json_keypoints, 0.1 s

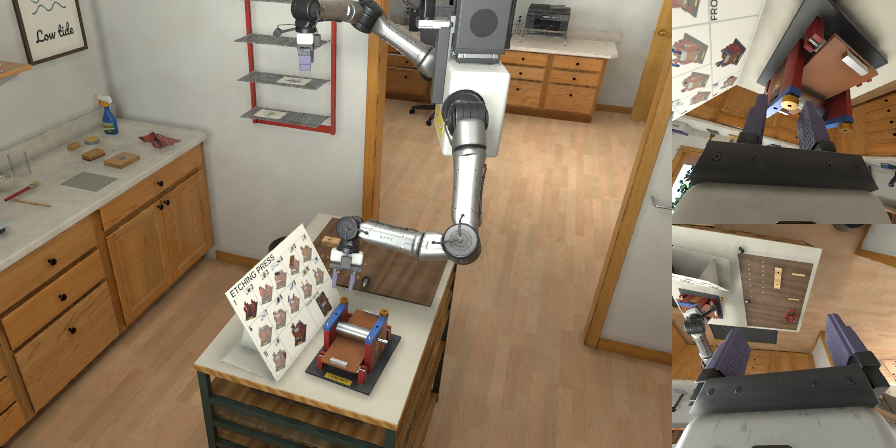R 544 -86 700, 0 0 -100, 0 -100 0, 94. L 389 466 184, 11 40 -91, -99 4 -11, 39. Base. Camera 345 1841 1195, 4 -86 -50, -100 -5 1
{"right": {"points": [544.2, -86.5, 819.7, 544.1, -29.5, 699.8, 544.2, -143.5, 699.7]}, "left": {"points": [375.9, 418.5, 293.5, 360.2, 467.2, 181.0, 418.8, 464.8, 187.3]}, "base": [0.0, 0.0, 0.000]}

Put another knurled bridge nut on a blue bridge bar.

{"right": {"points": [544.2, -86.6, 819.2, 544.2, -29.6, 699.3, 544.2, -143.6, 699.2]}, "left": {"points": [362.6, 391.7, 272.6, 354.6, 457.3, 168.2, 412.5, 448.4, 174.8]}, "base": [0.1, 0.1, 0.000]}
